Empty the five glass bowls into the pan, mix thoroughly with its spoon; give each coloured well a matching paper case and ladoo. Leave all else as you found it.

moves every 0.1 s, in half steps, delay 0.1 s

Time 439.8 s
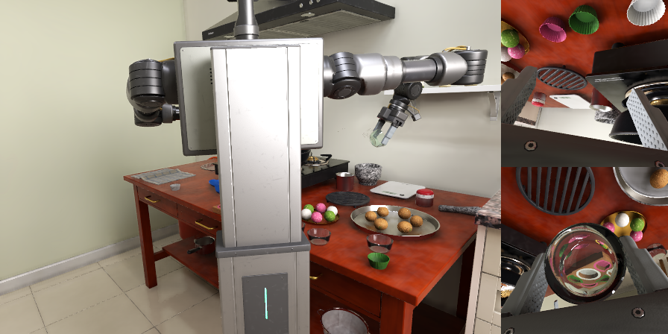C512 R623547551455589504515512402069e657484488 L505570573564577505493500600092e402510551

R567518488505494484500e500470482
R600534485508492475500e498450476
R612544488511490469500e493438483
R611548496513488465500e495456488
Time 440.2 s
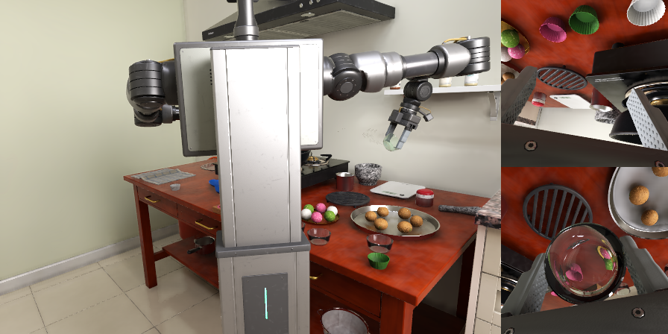C512 R641553549469595507522514403069e657475484 L505570573564577505493500600092e402510552

R606552501513488463500e496476498
R604554505513490463500e498490498
R604556505513490463500e500502498
R606554507513488463500
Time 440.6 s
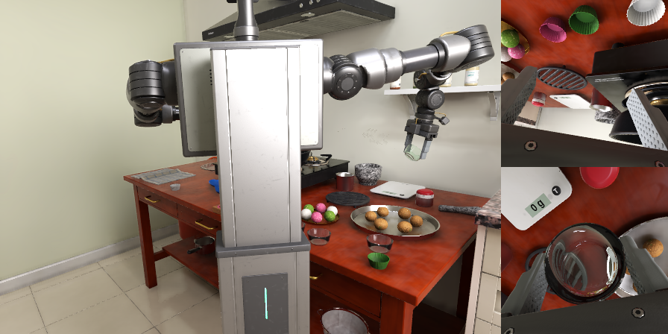C512 R663564550493599514534515407069e657473484 L505570573564577505493500600092e402510552

R604554507513488463500
R604554505513488463500
R604552505515490461500
R604552507515490461500
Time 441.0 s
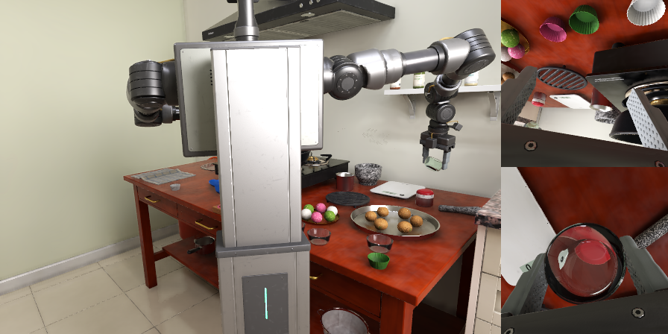C512 R684575551517596523546513412069e657476485 L505570573564577505493500600092e402510552

R602552507513488463500
R602552507513488463500
R602552505513488463500
R598550507513488463500
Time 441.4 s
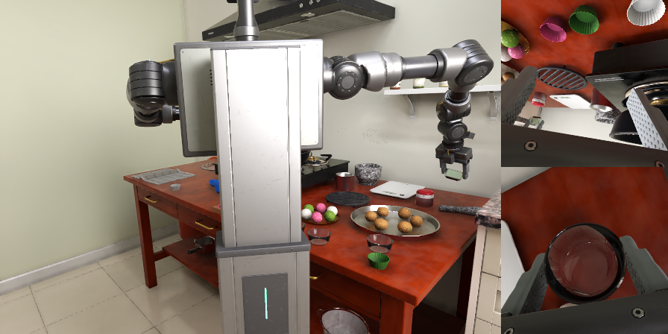C512 R706586552538586534556508418069e657485487 L505570573564577505493500600092e402510552

R594548506513490465500
R582540505513492469500
R560530503510492477500
R536518503505496484500
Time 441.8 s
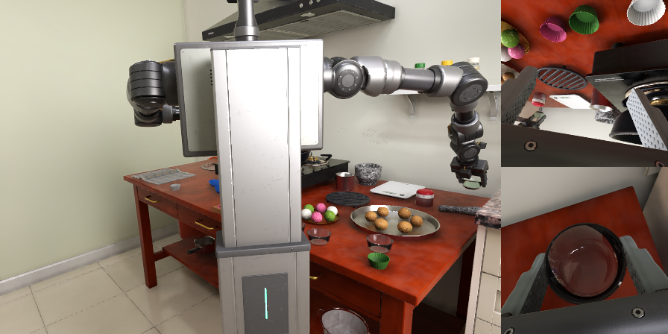C512 R723594553552573543563501422069e657499490 L505570573564577505493500600092e402510552

R514508501503498492500
hold
R498498500
hold
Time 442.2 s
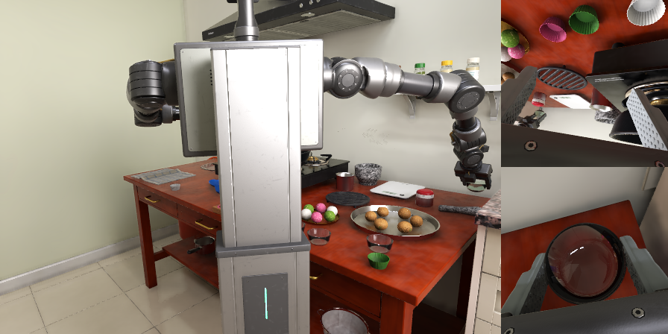C512 R725595554554571545564500423069e656502490 L505570573564577505493500600092e402510552

hold
hold
R500512504
R501526506
R502544504
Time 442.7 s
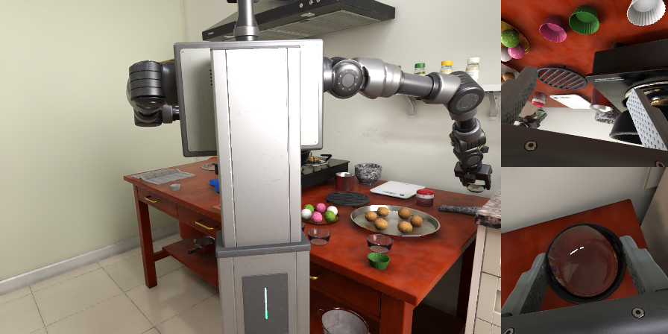C512 R725598554554571545564500423069e656505491 L505570573564577505493500600092e402510552

R500552502
R498544500
R500528500500500498523
R500512498
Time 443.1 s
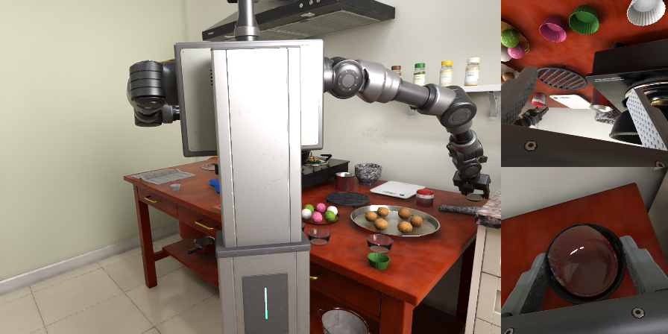C512 R726607554555571545564500423069e653514493 L505570573564577505493500600092e402510552

hold
hold
R498500500
hold
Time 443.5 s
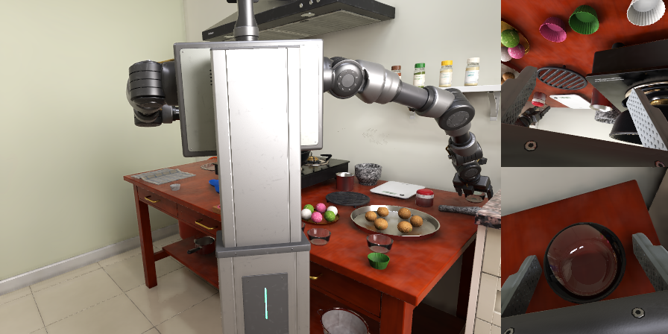C512 R725608554555571545564500423092e653515493 L505570573564577505493500600092e402510552

hold
hold
R494488495
R485474487
R474450476502500500500
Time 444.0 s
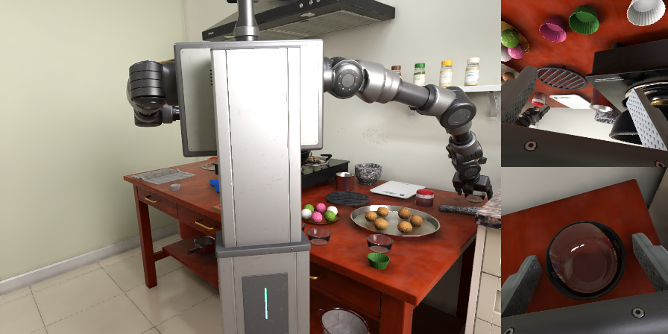C512 R724605553555571545564500423092e654510491 L505570573564577505493500600092e402510552

R459434466
R439428466500500502500
R420436473498500504500
R409448482498500504500
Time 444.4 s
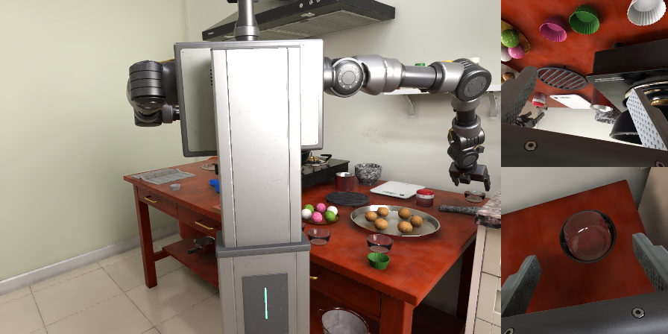C512 R712592547554571545564500423092e658488487 L505570573564577505493500600092e402510552

R403454487498500504500
R401458487495500506500
R401458487493500507500
R397458489493500509500e491442487
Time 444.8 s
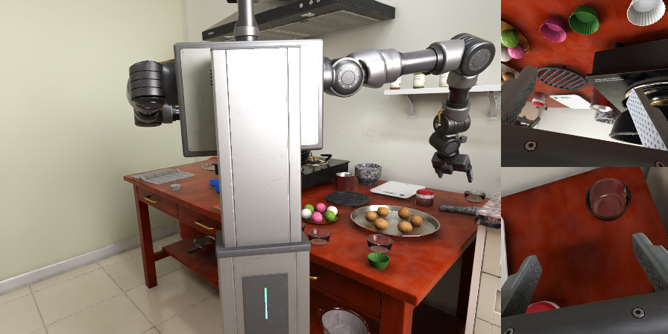C512 R692582544552574543563500423092e656472486 L505570573564577505493500600092e402510552

R397458489491500513500e491450485
R397458487486500517500
R399460487484500519500
R397460487484500521500
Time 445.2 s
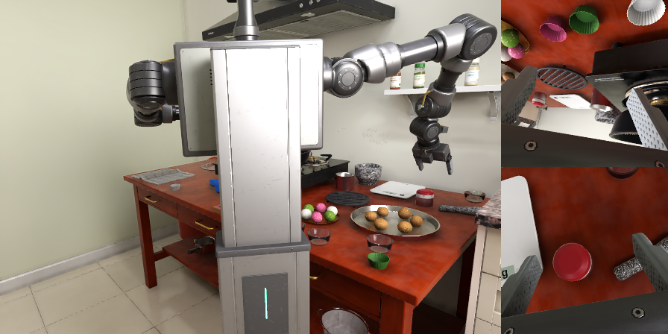C512 R670574541544582536563501422092e654462484 L505570573564577505493500600092e402510551

R395460487482500522500
R395460485480498522500
R395460485480500524500e486468521
R395458485480500524500
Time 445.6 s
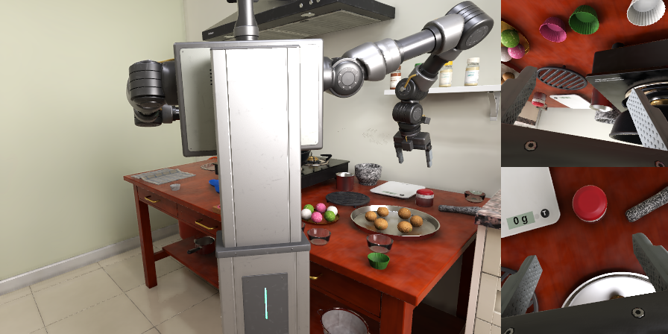C512 R648565538530592525563501423092e652455486 L505570573564577505493500600092e402510552

R395458485480500524500
R395458485480500524500
R395458485480500524500e477464536
R395458485480500524500
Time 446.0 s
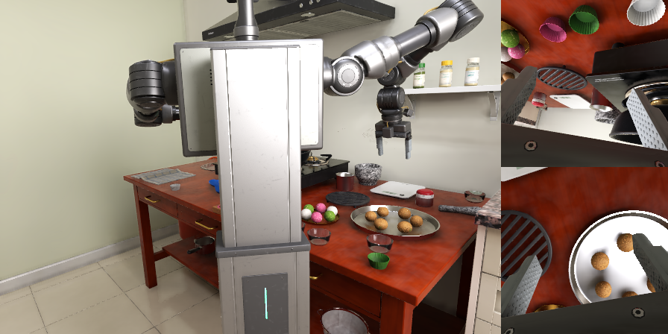C512 R626556535514598512563501423092e648448492 L505570573564577505493500600092e402510552

R397464485480500524500
R421492489484500519500
R450526494491500513500
R476540498
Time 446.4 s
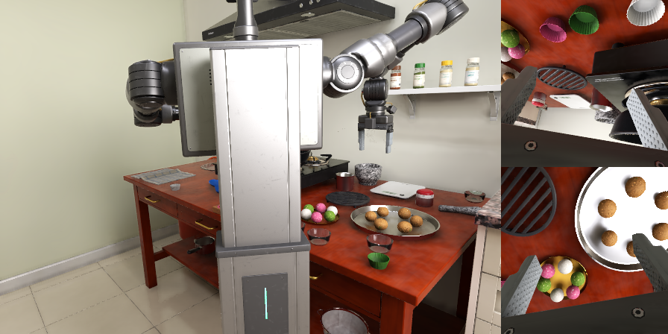C512 R610555533501600501564500423092e645446501 L505570573564577505493500600092e402510551

R494536501
R500520502
hold
R498498500500500500500
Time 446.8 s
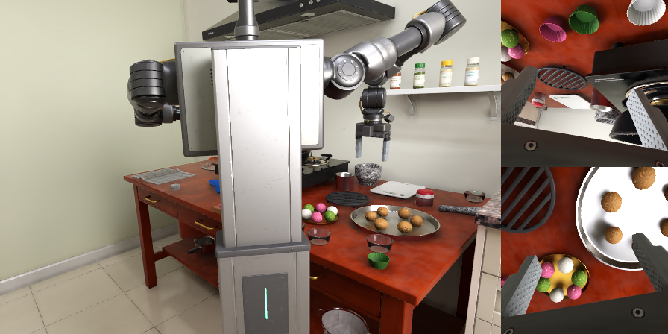C512 R609560533500600501564501423092e646450503 L505570573564577505493500600092e402510552

hold
hold
B500500498
B500500491
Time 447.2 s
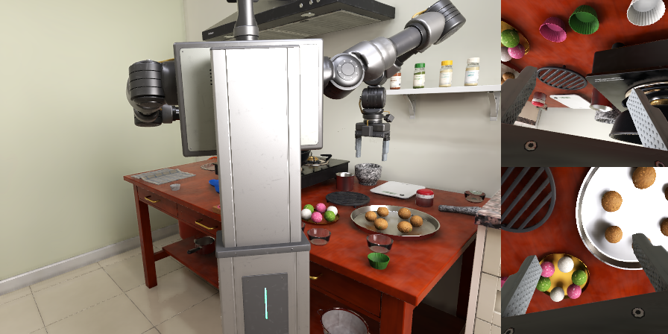C512 R609560533500600501563501423092e646450503 L505570573564577505493500600092e402510552

B500500480
R500500498 B500500470
L504500498 B500500461
R504502496 B500500452
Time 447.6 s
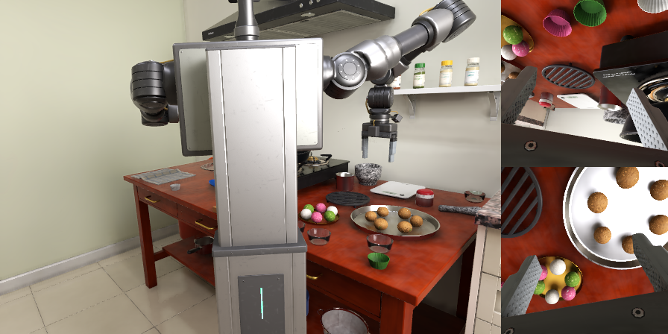C512 R615559523500600501557501418092e649450491 L515570572564577500501500600092e411510560

B500500444
B500500438
R500498500500502500500 B500500431
B500500427
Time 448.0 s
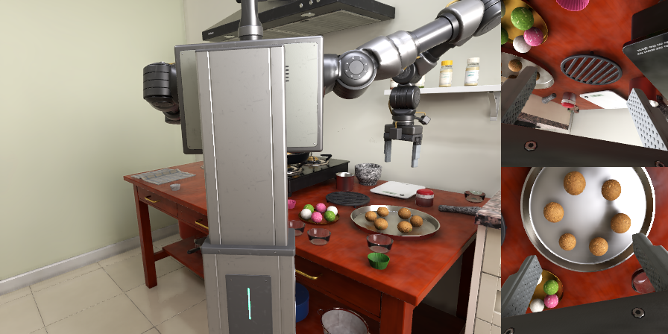C512 R627560500500600500540501408092e654450462 L537570567563577488520500598092e432510574

L502500500 B500500423
R500500498 B500500421
B500500419
L499498498 B500500420
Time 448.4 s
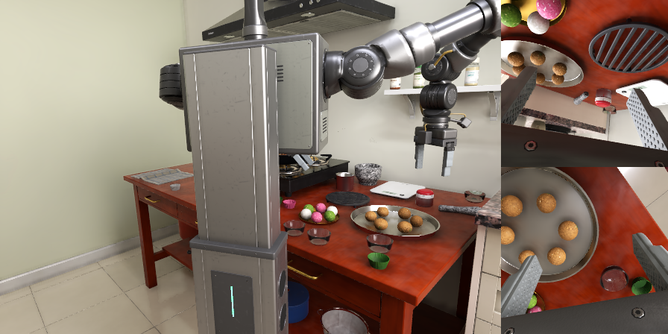C512 R634560469500600501517501401092e652450425 L564571555558577473542500591092e463510587

B500500422
B500500427
B500500432
B500500437
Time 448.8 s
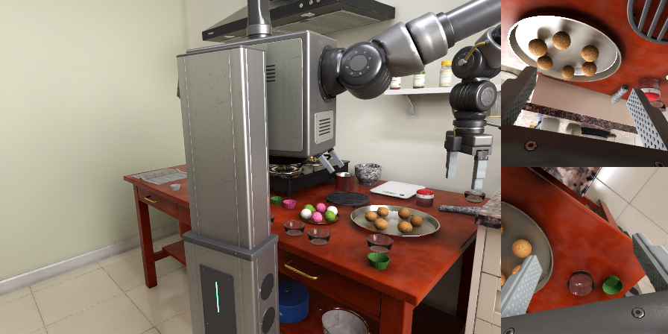C512 R634560438500600501494501400092e641450391 L585570538551577461562500579092e495510592

L498500501 B500500444
B500500450
B500500459
R500500503 L497500503 B500500469
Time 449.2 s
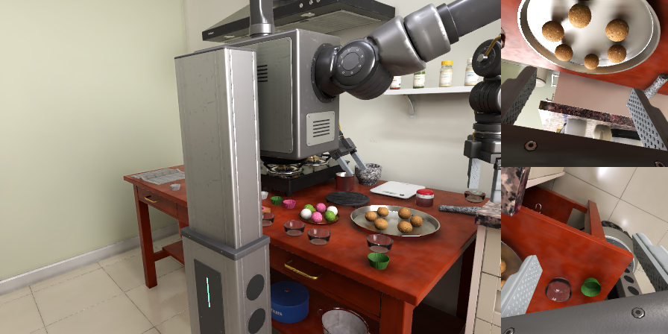C512 R630560417500600501479501402092e630450370 L598570524544577453573500568092e516510591

L497500503 B500500479
B500500489
R500498503500498500500 L497500503 B496500493
B486500486
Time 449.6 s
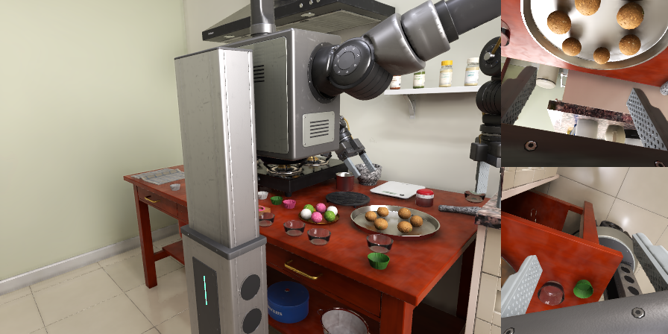C512 R629560412500600501475501403092e626450364 L600571520542577451576500565092e522510590

B473501472
R492498491 L497494492 B459502456
L496492486 B449502446
B443503441
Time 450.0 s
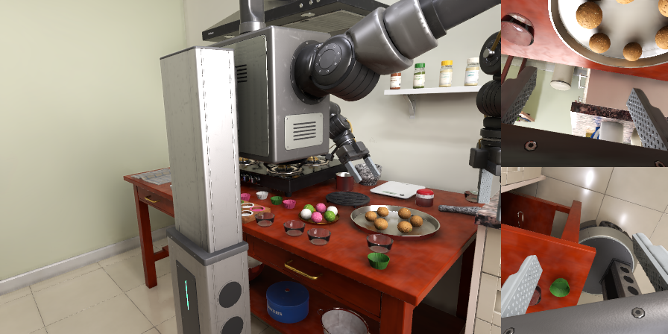C512 R610560386500600500464500407092e602450340 L595570497535577446583500555092e525510576

R496498499 B441503438
B444503441
B451502450
B460502459
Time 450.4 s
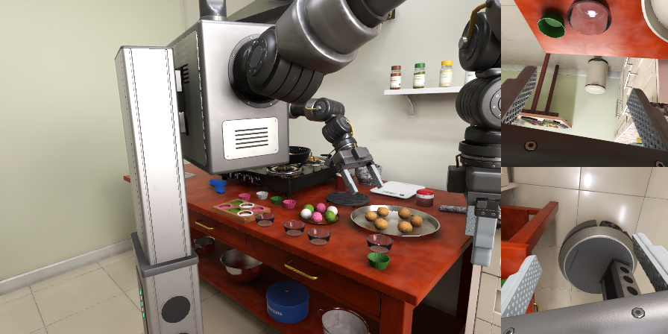C512 R576560353501600501448501415092e560450309 L581570464526577441592499539092e527510555

B472501471
R505500504 B487500487
R508500507 L505504508
hold
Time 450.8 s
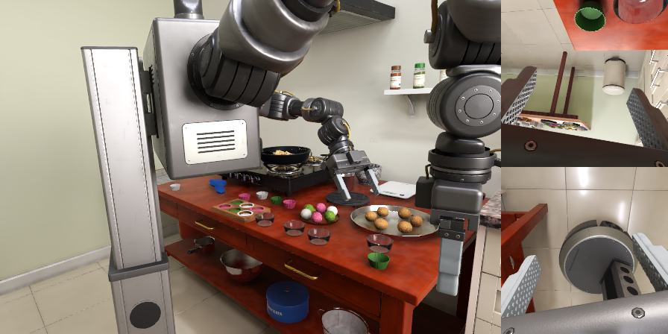C512 R564559344501600501443501418092e547450301 L575570455523577440594499535092e527510549

L504504506
R499500497
hold
hold
